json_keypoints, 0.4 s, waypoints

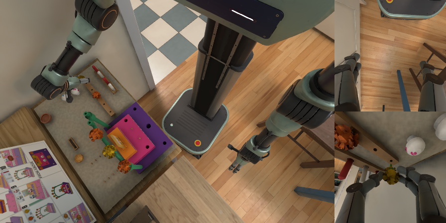R 317 -490 858, -44 -33 -83, 61 -79 0, 26, tips 0 -21 145, 12 23 146, -12 22 147. L 144 333 624, -4 12 -99, -100 1 4, 126, tips 0 75 145, 12 -74 147, -12 -74 147. Base. Camera 367 114 1592, -20 -23 -95, -59 80 -7
{"right": {"points": [369.8, -450.6, 958.5, 303.1, -472.0, 858.4, 331.1, -508.8, 858.2], "thumb": [0.0, -20.9, 145.3], "index": [11.5, 22.6, 146.0], "middle": [-11.5, 22.3, 146.6]}, "left": {"points": [148.7, 318.5, 743.5, 71.4, 334.1, 627.2, 217.4, 332.7, 621.8], "thumb": [0.0, 75.1, 145.5], "index": [11.5, -74.1, 146.5], "middle": [-11.5, -74.1, 146.5]}, "base": [0.0, 0.0, 0.000]}

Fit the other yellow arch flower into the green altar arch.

{"right": {"points": [359.3, -398.9, 994.7, 313.9, -448.0, 893.8, 341.7, -462.6, 893.3], "thumb": [0.0, -14.2, 143.4], "index": [11.5, 18.6, 144.9], "middle": [-11.5, 16.5, 145.3]}, "left": {"points": [148.4, 318.5, 743.6, 71.4, 334.0, 627.1, 217.4, 332.7, 622.0]}, "base": [-0.1, 0.0, 0.000]}
